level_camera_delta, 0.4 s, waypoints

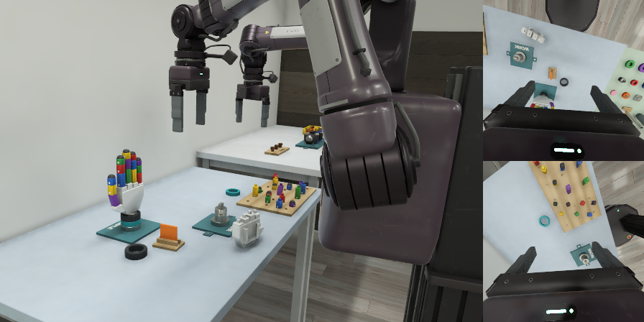R 41 178 1279, 0 100 -1, 68 -1 -73, 110. L -108 126 838, 0 100 0, -29 0 -96, 110. Base. Camera 466, 1 24 97, 100 -5 0

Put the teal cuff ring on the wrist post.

R480520520500435501500 L500499500500500500500 B499500500
